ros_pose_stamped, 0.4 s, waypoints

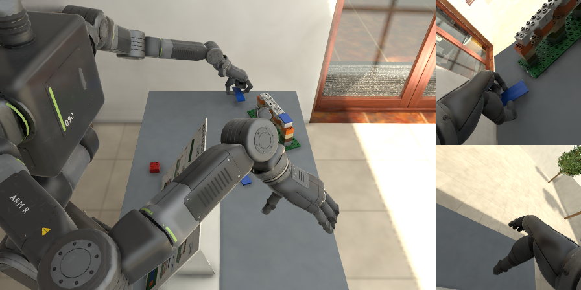R 568 -145 1095, 0 0 -100, 100 0 0, 96, tips 15 -12 123, 21 106 124, 4 106 125, -13 107 122, -28 104 102. L 376 651 796, 0 1 -100, -94 -33 0, 15, tips 18 -26 107, 17 -68 107, 6 -44 63, -10 -42 57, -22 -42 51. Base. Camera 478 -599 1688, -11 72 -69, 99 15 0
right_pose: {position: {x: 0.5677, y: -0.1453, z: 1.0947}, orientation: {x: 0.706, y: 0.708, z: -0.001, w: 0.001}}
right_gripper: {position: 0.0960}
right_thumb: {thumb_x: 0.0149, thumb_y: -0.0121, thumb_z: 0.1231}
right_index: {index_x: 0.0211, index_y: 0.1057, index_z: 0.1242}
right_middle: {middle_x: 0.0040, middle_y: 0.1063, middle_z: 0.1253}
right_ring: {ring_x: -0.0125, ring_y: 0.1067, ring_z: 0.1216}
right_little: {little_x: -0.0282, little_y: 0.1044, little_z: 0.1022}
left_pose: {position: {x: 0.3761, y: 0.6513, z: 0.7961}, orientation: {x: -0.815, y: 0.579, z: 0.002, w: 0.003}}
left_gripper: {position: 0.0150}
left_thumb: {thumb_x: 0.0178, thumb_y: -0.0264, thumb_z: 0.1071}
left_index: {index_x: 0.0171, index_y: -0.0684, index_z: 0.1073}
left_middle: {middle_x: 0.0065, middle_y: -0.0445, middle_z: 0.0627}
left_ring: {ring_x: -0.0099, ring_y: -0.0418, ring_z: 0.0567}
left_little: {little_x: -0.0220, little_y: -0.0416, little_z: 0.0513}
base: {forward: 0.0000, left: 0.0000, turn_left: 0.000}

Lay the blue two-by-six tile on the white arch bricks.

right_pose: {position: {x: 0.5669, y: -0.1459, z: 1.0950}, orientation: {x: 0.706, y: 0.708, z: 0.000, w: 0.002}}
right_thumb: {thumb_x: 0.0149, thumb_y: -0.0120, thumb_z: 0.1231}
left_pose: {position: {x: 0.4007, y: 0.6266, z: 0.8860}, orientation: {x: -0.833, y: 0.553, z: -0.002, w: 0.003}}
left_gripper: {position: 0.0004}
left_thumb: {thumb_x: 0.0187, thumb_y: -0.0425, thumb_z: 0.0990}
left_index: {index_x: 0.0202, index_y: -0.0536, index_z: 0.1007}
left_middle: {middle_x: 0.0065, middle_y: -0.0446, middle_z: 0.0627}
left_ring: {ring_x: -0.0099, ring_y: -0.0427, ring_z: 0.0558}
left_little: {little_x: -0.0213, little_y: -0.0408, little_z: 0.0518}
base: {forward: -0.0001, left: 0.0000, turn_left: 0.000}
